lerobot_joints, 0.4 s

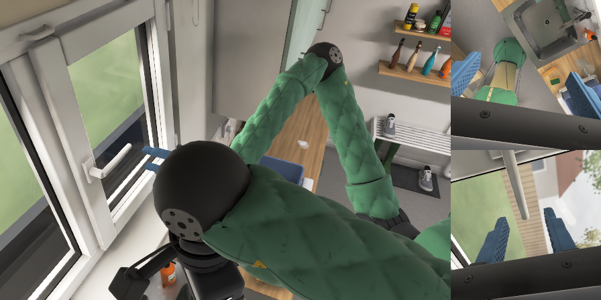R joints -2 135 11 124 -143 77 -160, 708 -539 1699, 72 -70 0, 0 0 100, 46. L joints 147 3 -120 58 149 -104 46, 734 -95 1839, 0 0 -100, 0 -100 0, 110. Torso joints 903. Camera 806 83 2261, -34 -68 -65, -91 41 5
{"right_j1.pos": -2.4, "right_j2.pos": 135.3, "right_j3.pos": 10.6, "right_j4.pos": 123.5, "right_j5.pos": -142.5, "right_j6.pos": 76.8, "right_j7.pos": -160.4, "right_grip.pos": 42, "left_j1.pos": 147.3, "left_j2.pos": 3.4, "left_j3.pos": -120.2, "left_j4.pos": 58.2, "left_j5.pos": 149.3, "left_j6.pos": -104.1, "left_j7.pos": 46.4, "left_grip.pos": 100, "t1.pos": 902.7}

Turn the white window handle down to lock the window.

{"right_j1.pos": -5.2, "right_j2.pos": 133.1, "right_j3.pos": 9.1, "right_j4.pos": 117.8, "right_j5.pos": -146.2, "right_j6.pos": 71.9, "right_j7.pos": -161.6, "right_grip.pos": 38, "left_j1.pos": 147.2, "left_j2.pos": 3.4, "left_j3.pos": -120.2, "left_j4.pos": 58.1, "left_j5.pos": 149.3, "left_j6.pos": -104.2, "left_j7.pos": 46.3, "left_grip.pos": 100, "t1.pos": 902.0}
